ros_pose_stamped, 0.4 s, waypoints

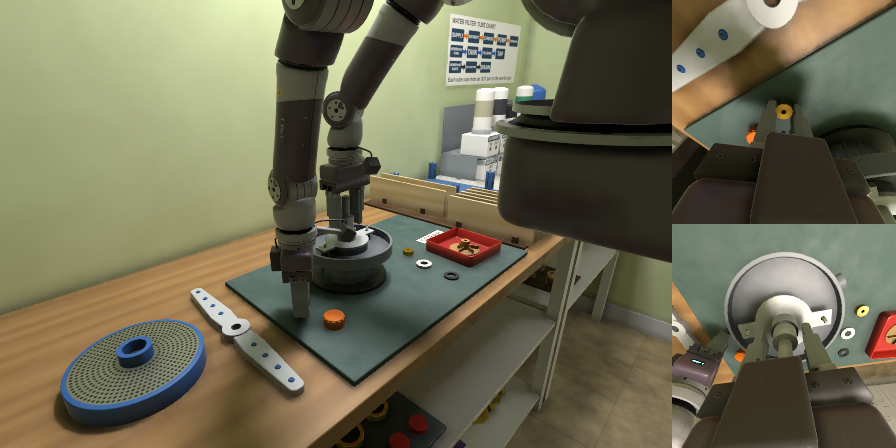R 509 6 999, 1 -1 -100, 0 -100 1, 50. L 459 169 895, 0 0 -100, 76 -65 0, 23. Base. Camera -6 497 1266, 69 -62 -36, -68 -74 -3
right_pose: {position: {x: 0.5093, y: 0.0056, z: 0.9995}, orientation: {x: 1.000, y: 0.001, z: 0.004, w: 0.004}}
right_gripper: {position: 0.0495}
left_pose: {position: {x: 0.4587, y: 0.1688, z: 0.8945}, orientation: {x: -0.908, y: -0.420, z: 0.001, w: 0.000}}
left_gripper: {position: 0.0232}
base: {forward: 0.0000, left: 0.0000, turn_left: 0.000}

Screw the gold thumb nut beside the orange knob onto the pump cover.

right_pose: {position: {x: 0.5083, y: 0.0040, z: 0.9996}, orientation: {x: 1.000, y: 0.001, z: 0.004, w: 0.004}}
left_pose: {position: {x: 0.4587, y: 0.1684, z: 0.8946}, orientation: {x: -0.908, y: -0.420, z: 0.000, w: 0.000}}
left_gripper: {position: 0.0132}
base: {forward: 0.0001, left: 0.0001, turn_left: 0.000}
